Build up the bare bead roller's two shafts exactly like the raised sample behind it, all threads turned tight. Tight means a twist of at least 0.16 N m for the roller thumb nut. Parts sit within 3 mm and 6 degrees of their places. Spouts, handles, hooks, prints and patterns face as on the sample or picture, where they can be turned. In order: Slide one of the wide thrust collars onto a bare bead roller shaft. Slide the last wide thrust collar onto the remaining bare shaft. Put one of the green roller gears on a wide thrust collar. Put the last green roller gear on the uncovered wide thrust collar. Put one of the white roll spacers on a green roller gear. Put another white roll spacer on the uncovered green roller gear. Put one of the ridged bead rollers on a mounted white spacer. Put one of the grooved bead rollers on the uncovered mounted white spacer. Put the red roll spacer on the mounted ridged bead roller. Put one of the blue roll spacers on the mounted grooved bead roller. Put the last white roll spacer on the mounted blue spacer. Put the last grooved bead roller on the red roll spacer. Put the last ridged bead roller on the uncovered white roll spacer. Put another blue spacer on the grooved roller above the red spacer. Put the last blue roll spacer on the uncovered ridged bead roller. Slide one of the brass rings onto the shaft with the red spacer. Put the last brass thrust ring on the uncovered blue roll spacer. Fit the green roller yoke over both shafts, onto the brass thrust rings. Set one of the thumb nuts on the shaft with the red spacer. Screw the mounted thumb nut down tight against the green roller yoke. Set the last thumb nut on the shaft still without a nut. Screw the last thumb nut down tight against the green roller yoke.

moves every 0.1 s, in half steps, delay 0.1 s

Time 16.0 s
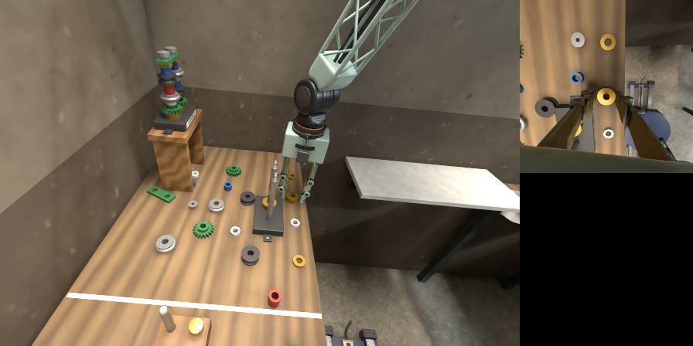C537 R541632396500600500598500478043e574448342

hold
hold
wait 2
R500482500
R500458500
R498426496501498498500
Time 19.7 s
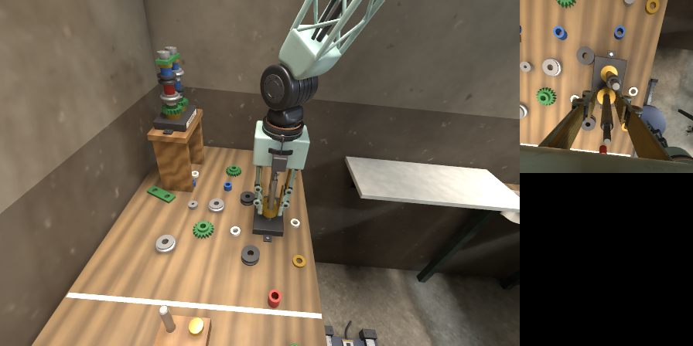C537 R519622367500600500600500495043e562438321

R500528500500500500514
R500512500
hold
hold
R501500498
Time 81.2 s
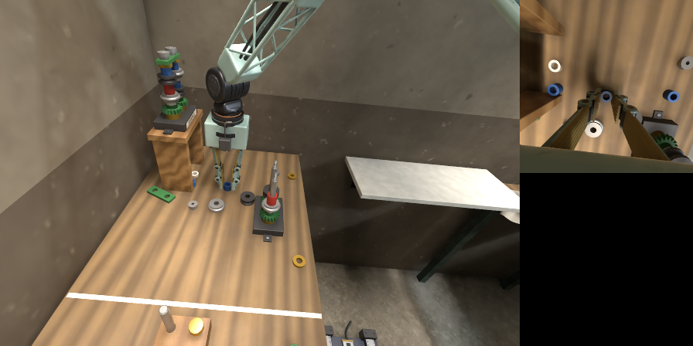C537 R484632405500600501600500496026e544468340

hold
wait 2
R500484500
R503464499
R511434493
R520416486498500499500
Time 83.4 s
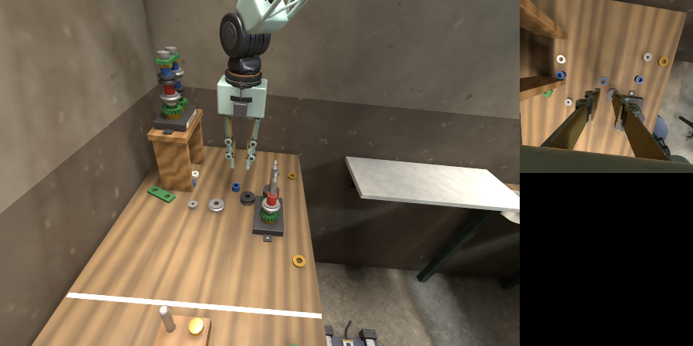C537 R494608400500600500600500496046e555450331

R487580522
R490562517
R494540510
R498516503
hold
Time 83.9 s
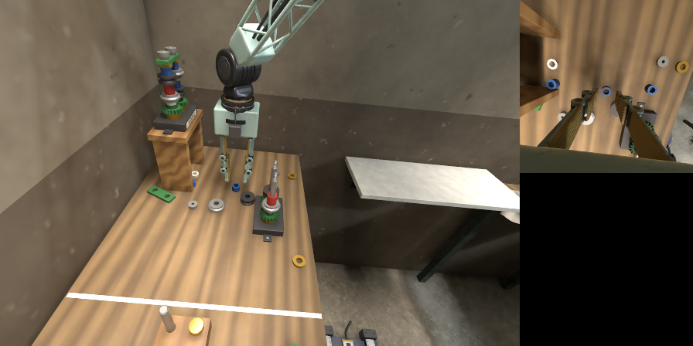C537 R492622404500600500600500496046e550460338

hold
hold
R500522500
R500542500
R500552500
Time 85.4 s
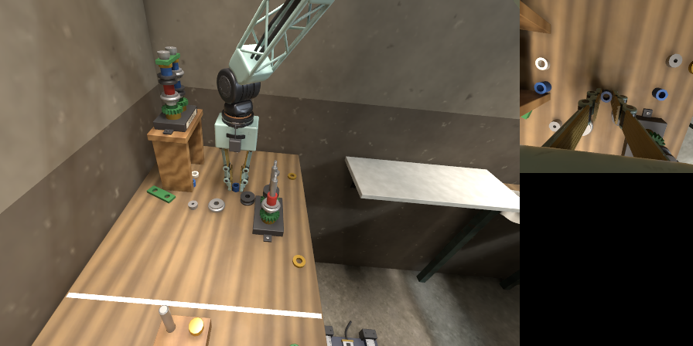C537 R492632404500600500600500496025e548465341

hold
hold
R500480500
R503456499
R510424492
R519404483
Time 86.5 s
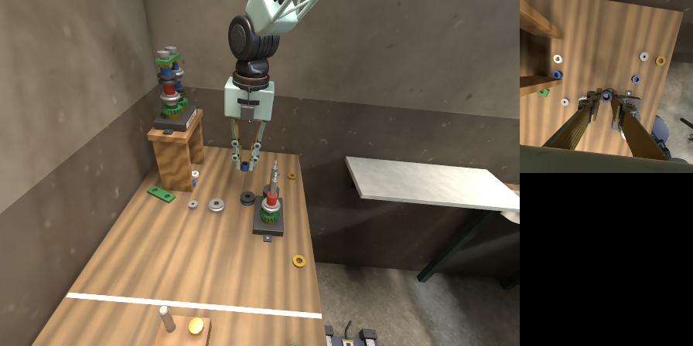C537 R501599397498600501600502496025e564439324

R548408458
R560424449
R567446444
R559474451
R543494462
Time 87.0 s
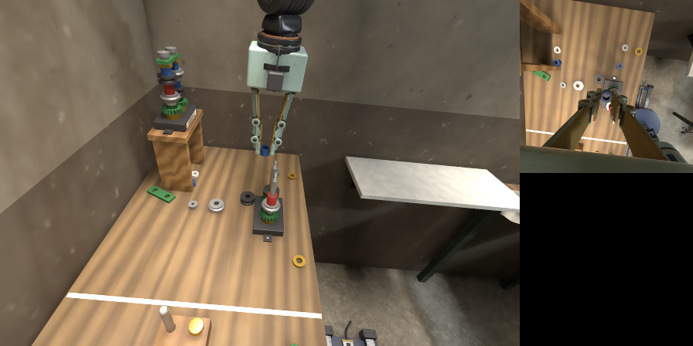C537 R516579384498600502600502496025e578423310

R523504481
hold
hold
hold
R500516500
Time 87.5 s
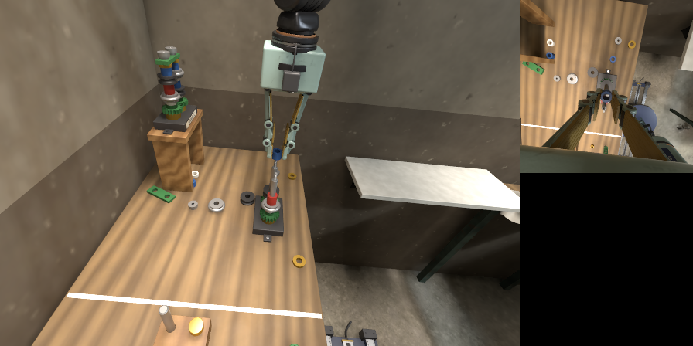C537 R520579381500600500600500496025e579423309

R500532500
R500544500
R501548498
R500562500
R499576502
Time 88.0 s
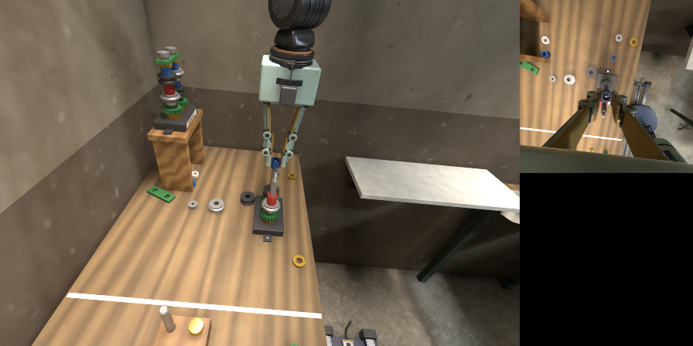C537 R520589381500600500600500496025e575427314

R500582500
R500576500
R500554500
R500534500500500500516
R500512500
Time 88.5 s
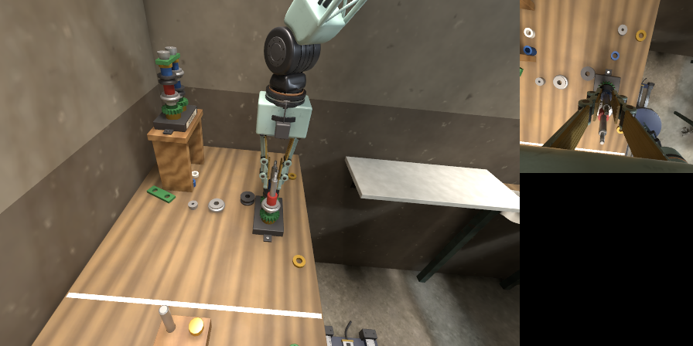C537 R520608381500600500600500496025e569434321

hold
hold
hold
hold
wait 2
R500482500
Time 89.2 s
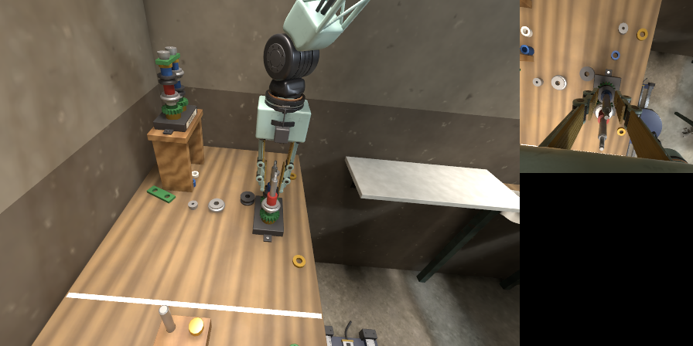C537 R520609381500600500600500496041e568435322

R500460500
R501428498
R500410500
R500396500
R496398502498502499497
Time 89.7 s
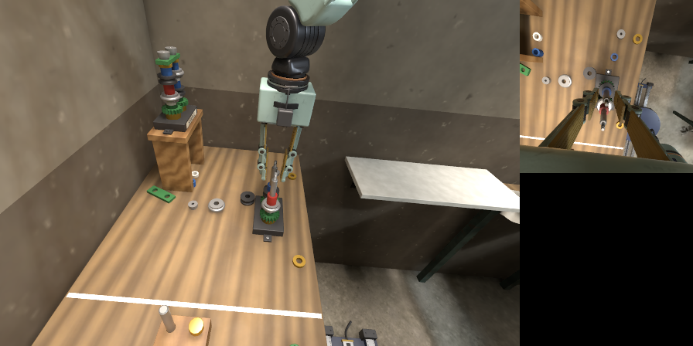C537 R520593381500600500600500496041e576426313

R480418514494510499500
R461444528488520500500
R446482538483528502500
R441508542482532503500
R440526544484534504500
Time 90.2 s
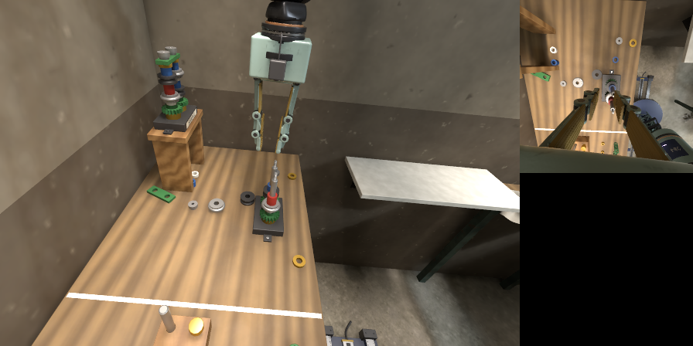C537 R511577386499600493598500480038e574430318

R444532541484534507500
R445536539486534508500
R447538539485534510500
R447542539487536511500
R450544538487536514500
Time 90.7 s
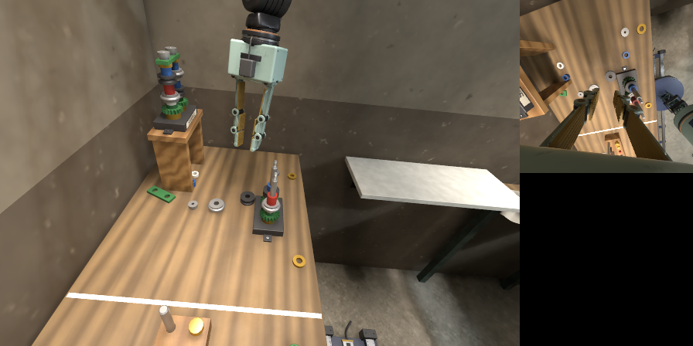C537 R496585397490597480587498451038e566445334

R449548535487534514500
R452552535487534514500
R452552535489536515500
R453552533491536516500
R454554531493536517500
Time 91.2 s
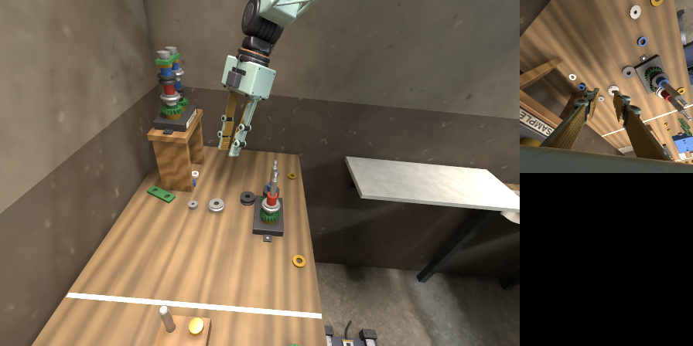C537 R484597406474593474568498426038e563458346

R454554531492536518500
R456554532493536519500
R455556534494536518500
R455556529496536519500
R453554528496536519500
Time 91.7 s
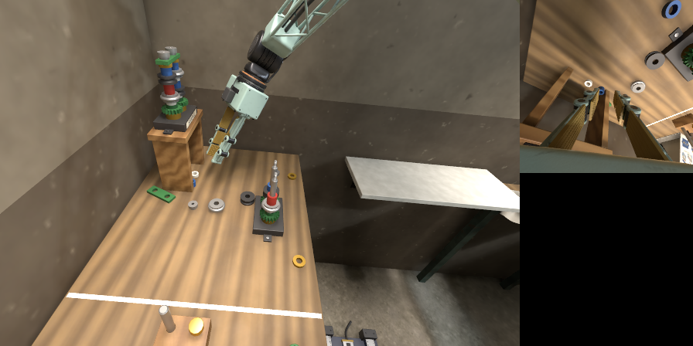C537 R472610414455586478542499409038e562468354

R453554528498536520500
R456552528499534518500
R467540520499528513500
R479528513501520510500
R490514506
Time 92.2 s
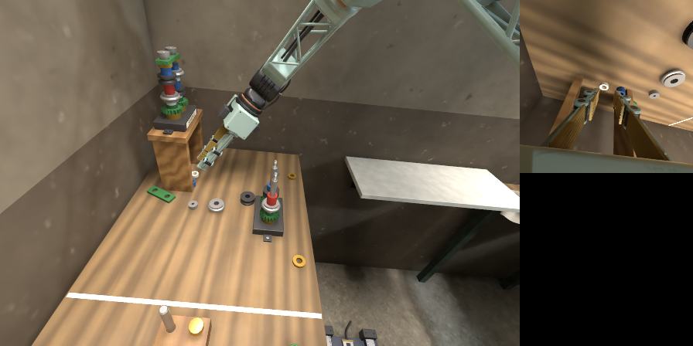C537 R461622421440579489516499401038e559475357

R496508502501504503500
hold
hold
hold
hold
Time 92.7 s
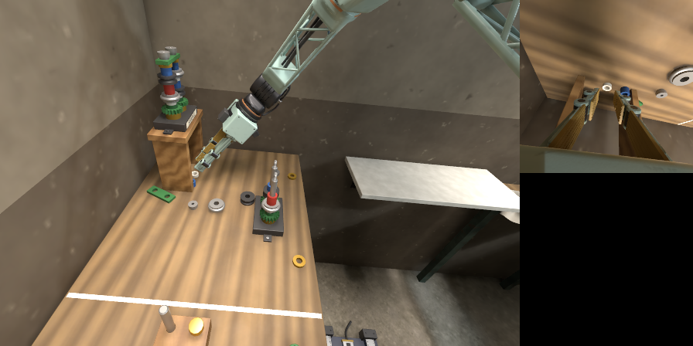C537 R460623421438578491513500401038e559475358

R494510499
R486518496
R475530495
R470534496
R475530499502502501500
R485522498
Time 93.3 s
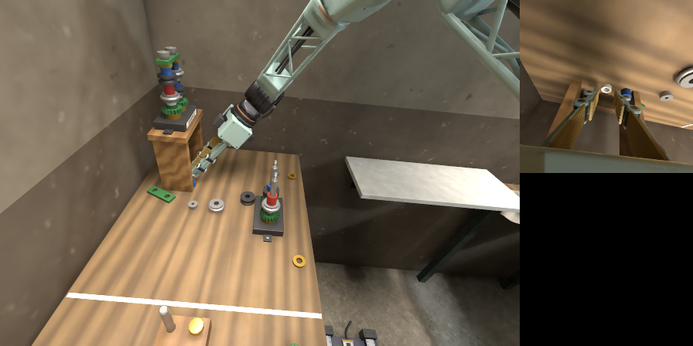C537 R455630420438578491514500401038e554481359

R494508499
hold
R500500500
R500500500500500500476
hold
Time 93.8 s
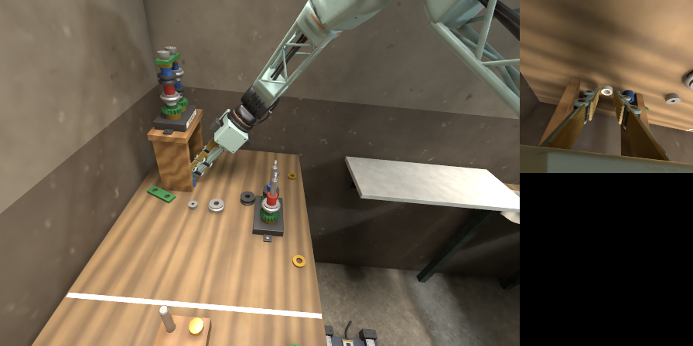C537 R454632420438578492513500401038e554482359

hold
hold
hold
hold
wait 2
R511486502
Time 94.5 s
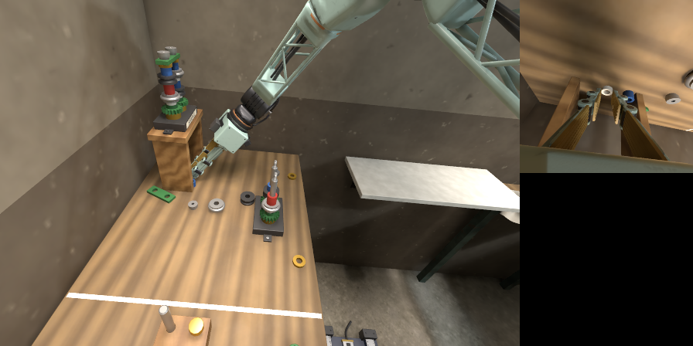C537 R453632420438578492513500401026e554482359

R525468501
R548442498500492500500
R561432491498484499500
R564432482497472498500
R561440471497464498500
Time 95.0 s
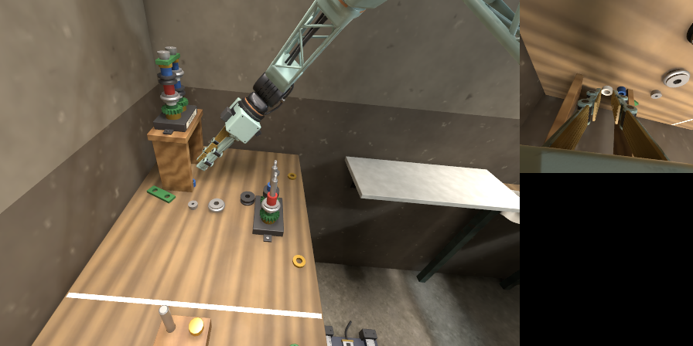C537 R465618418438578487522502403026e563471357

R557446466497460498500
R555446465498458499500
R553448464497458498500
R554450462497458498500
R553448464497458498500
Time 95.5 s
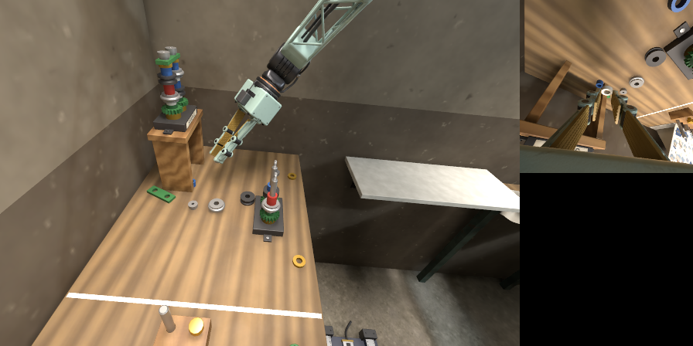C537 R480604409447578467554502416026e570464356

R553446464497458498500
R553448464497458498500
R553450464497458498500
R554450462497458498500
R554450462497458498500
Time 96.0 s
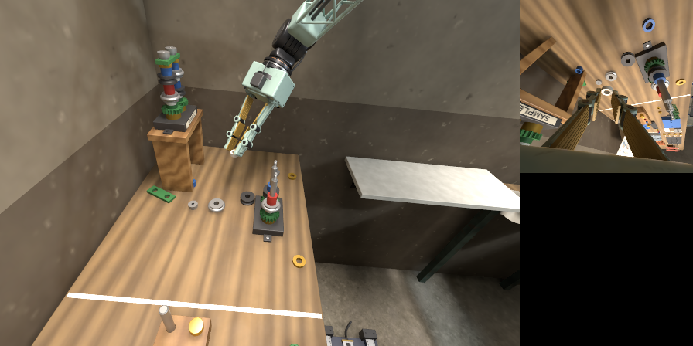C537 R494590399462578451580502440026e574459354

R554454462497458498500
R554460462497458498500
R558468460496458495500
R561474459498460496500
R561484459498460496500
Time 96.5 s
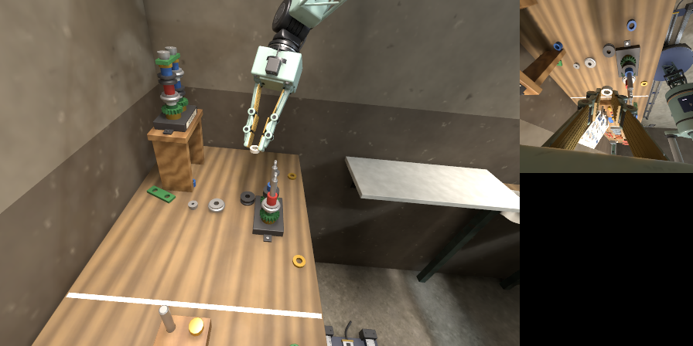C537 R509580389481578441596502472026e575454350

R560492461498460496500
R548500470498468496500
R534502478498478496500
R519502488498488496500
R506502497499494497500
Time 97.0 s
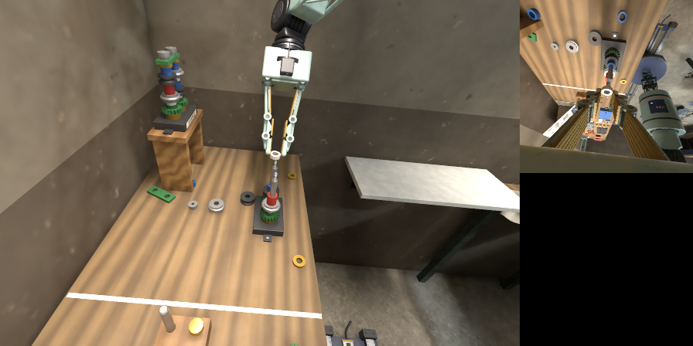C537 R520579382496578438600501495026e574452347

hold
hold
R500512500
R500526500
R500538500
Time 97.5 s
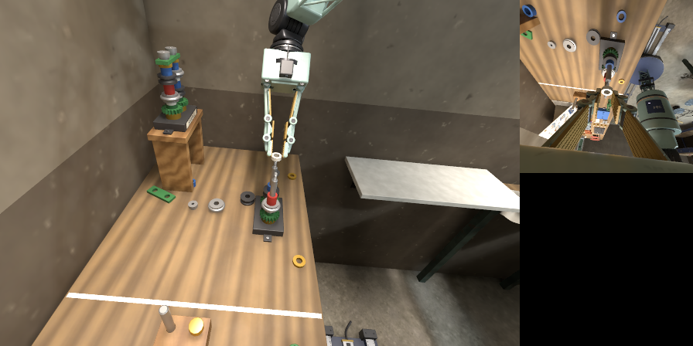C537 R520582382497578437600500496026e573454348

R500544500
R500554500
R500560500
R500564500
R500562500
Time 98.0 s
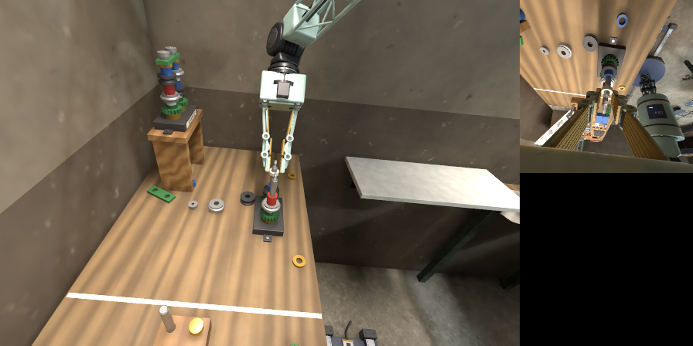C537 R520596382497577437600500496026e570461353

R500546500
R500528500502500501514
hold
hold
R500500500
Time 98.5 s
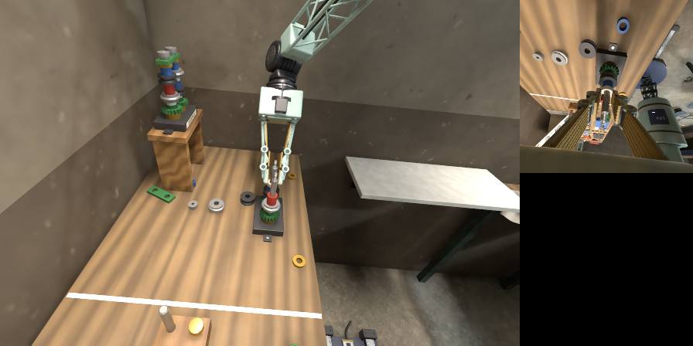C537 R520603382497578437600500496026e569464355

hold
hold
hold
hold
hold
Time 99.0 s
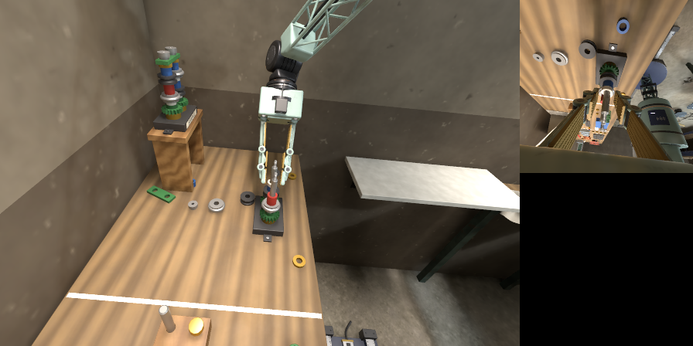C537 R520603382497578437600500496041e569464355

hold
R500482500
R500458500
R500426500501504498500
R499412502504510498500
R500422500507520500500
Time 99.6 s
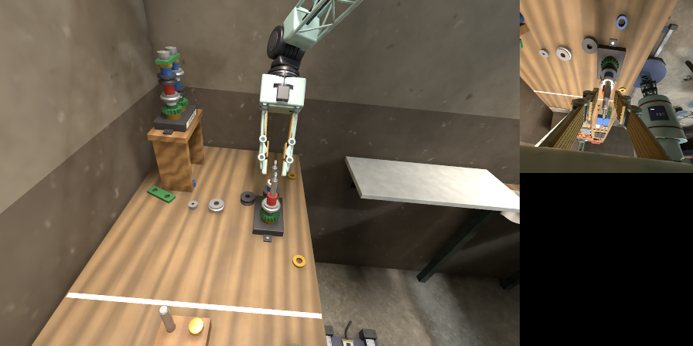C537 R519590382496579439600500492041e572456350

R500450500510530499526
R499472502513536498500
R496480502514536496500
R497484501514536496500
R496490502512536495500
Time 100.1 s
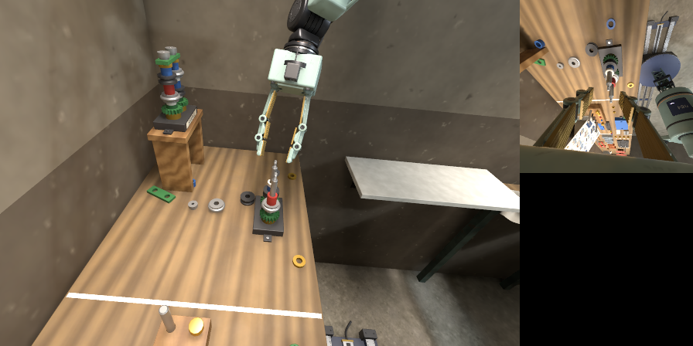C537 R519581382481585452593500462067e582440338

R496492502513536494500
R496494502514536492500
R496496500514536492500
R496496500512536491500
R495498501511536490500
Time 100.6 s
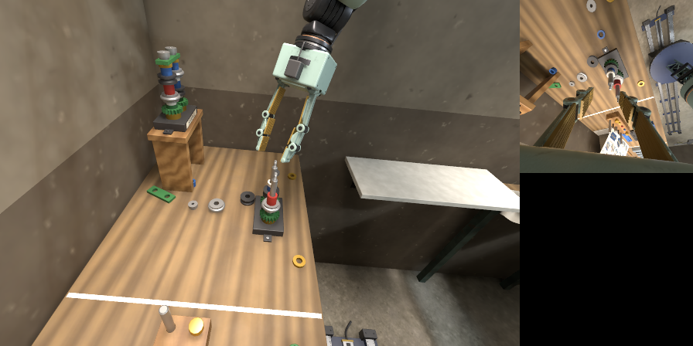C537 R518580382473591469575499433067e586430327

R495498501511536490500
R493502500512534488500
R493500500512534488500
R492502502510536487500
R492502502507536488500
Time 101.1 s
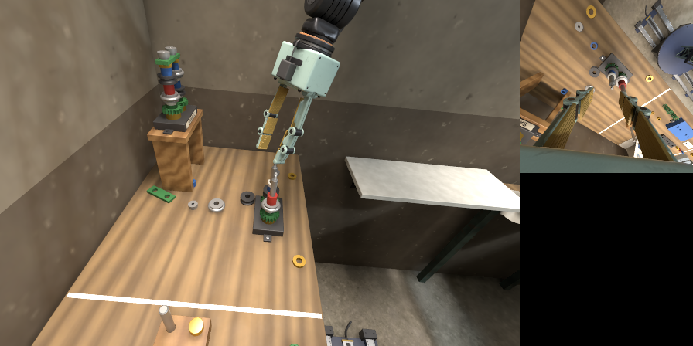C537 R516580383475596486549500413067e586424318

R492506502505536487500
R491508504506536485500
R489506503506536485500
R489508503504534486500
R490512506504534486500
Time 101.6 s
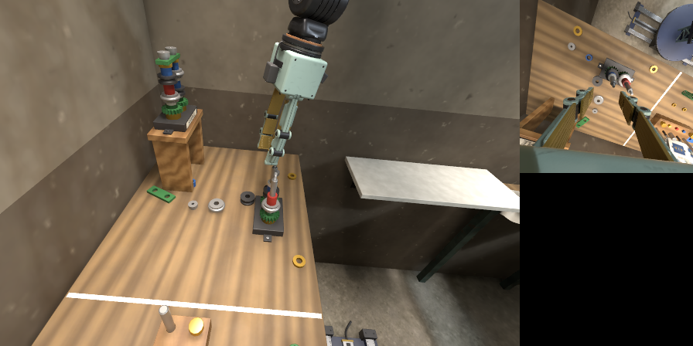C537 R514582383485599497517499402067e581424313

R487516506502536485500
R487520506502536485500
R486528508501536487500
R482548511500532488500
R479570516500526488500
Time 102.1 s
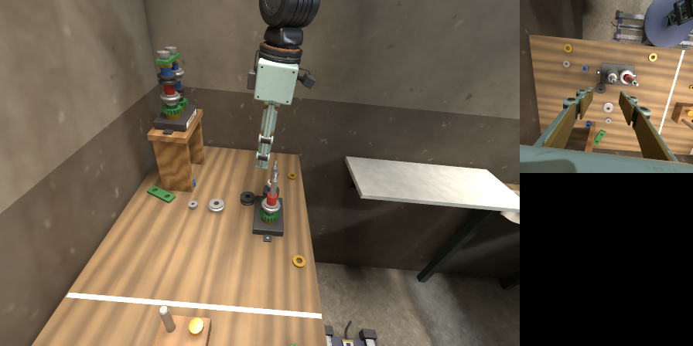C537 R510589386497600500485499401067e572430316

R477590519500514493500
R478602517
R478604517
R479602516
R484580512
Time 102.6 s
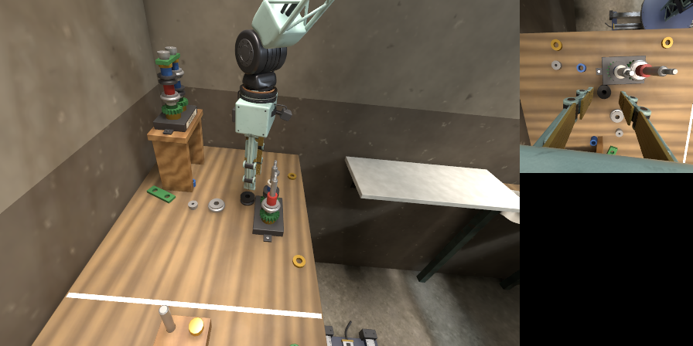C537 R504615390501600499478499402067e558447329

R490552508
R495522504
hold
hold
hold
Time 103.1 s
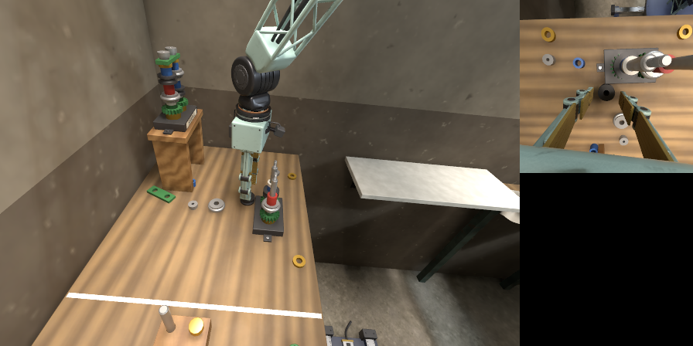C537 R503622391500600500479500402067e555451332

R500524500
R498546499
R498556499
R500544500502502501500
R500524500
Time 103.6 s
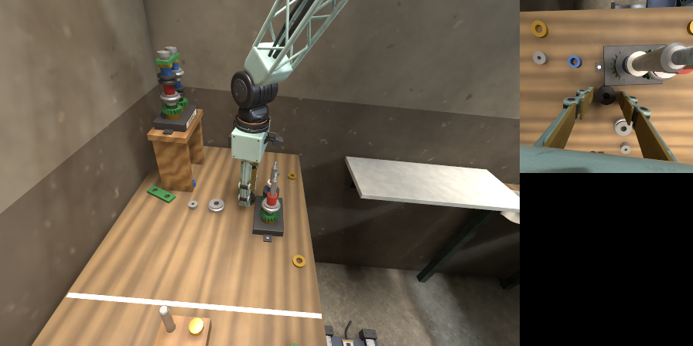C537 R503632391500600500478500402067e552456335

R500508500
hold
R500500500500500500468
hold
hold
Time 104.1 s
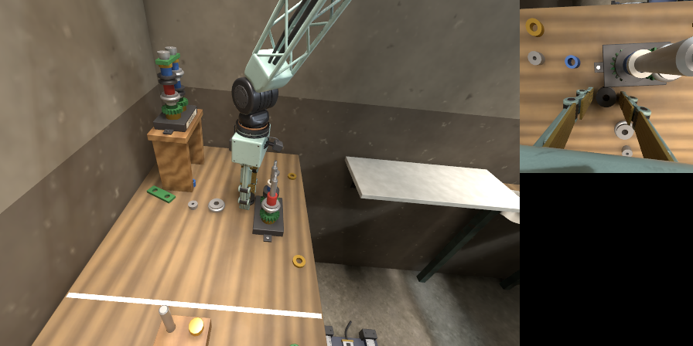C537 R502633391500600500478500403067e552457336

hold
hold
hold
hold
hold
R500480500
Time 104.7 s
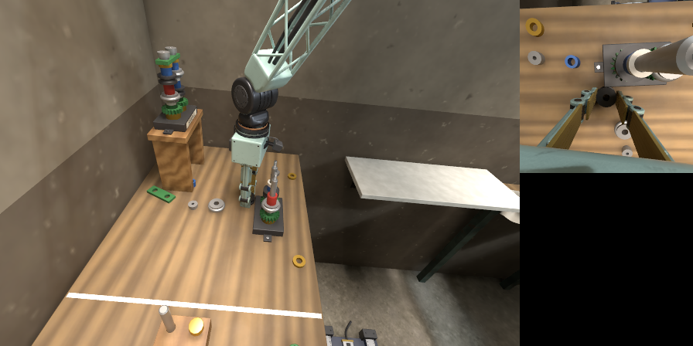C537 R502633391500600500478500403048e552457336

R500456500
R500422500
R500400500500498500500
R502386497498492499500
R504388493498484499500
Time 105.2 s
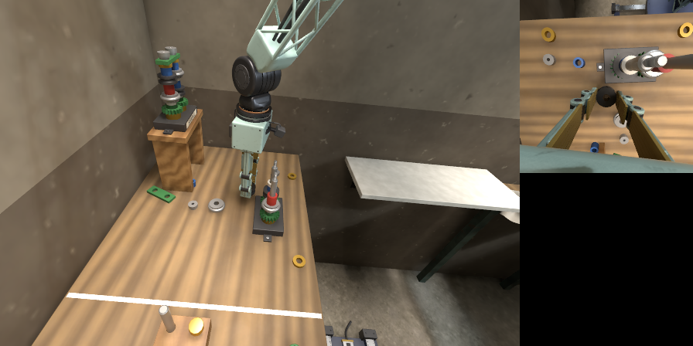C537 R503615391500600501479501402048e559445328

R509404489498474499500
R511418485498464499500
R512436484498460499500
R511450485498460499500
R511458485498462499500
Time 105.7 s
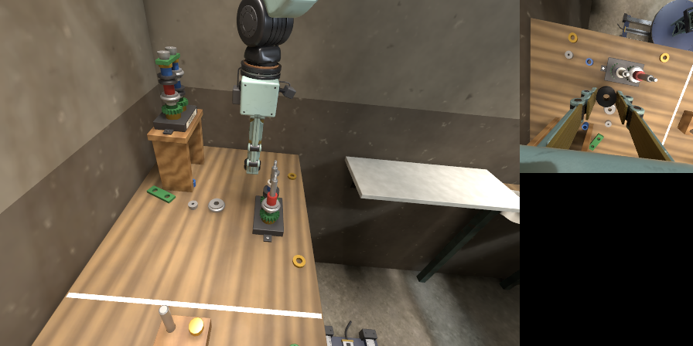C537 R505593388499600500508500400048e567433318

R512462484498462499500
R510466483500460500500
R510470483501460498500
R513472482499462497500
R512474484498462499500
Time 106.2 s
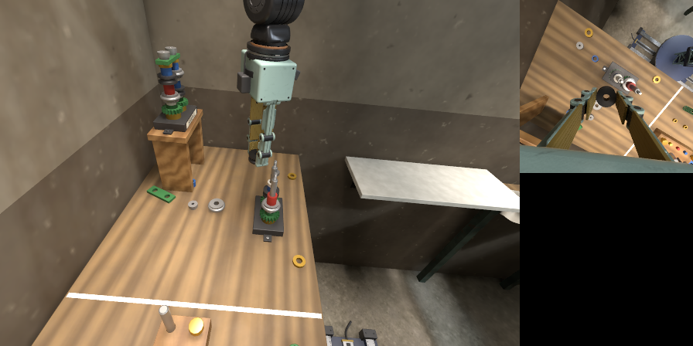C537 R508584383500600501543501410048e571428312

R513476482498460499500
R513480482500460500500
R511484481500462500500
R513484482498462499500
R514488480498462499500
